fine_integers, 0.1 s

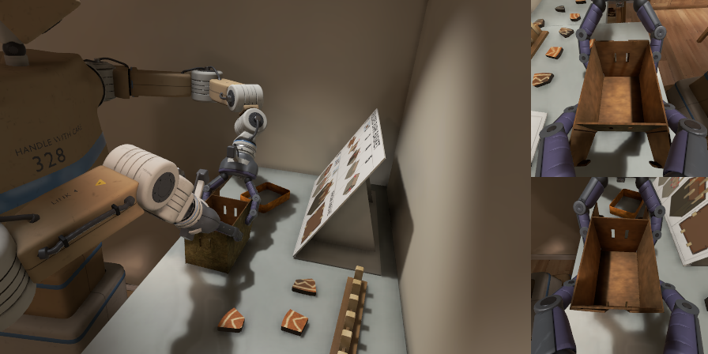R 430 -54 75, 15 69 -71, 98 -20 1, 94, tips 0 -58 147, 0 52 147. L 444 19 76, -11 -70 -71, -99 16 0, 91, tips 0 56 146, 0 -52 146. Base. Camera 576 -675 495, -6 91 -41, 99 9 6
42978,-5350,7518,-19568,-16007,-8160,9368,0,-5809,14672,0,5220,14677,44435,1928,7567,15970,-18713,6605,9116,0,5594,14566,0,-5182,14648,0,0,0

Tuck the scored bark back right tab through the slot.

42932,-5324,7512,-19547,-16015,-8159,7707,0,-5020,14722,0,3724,14668,44487,1908,7570,15980,-18701,6616,9320,0,5793,14563,0,-5387,14642,-4,15,1
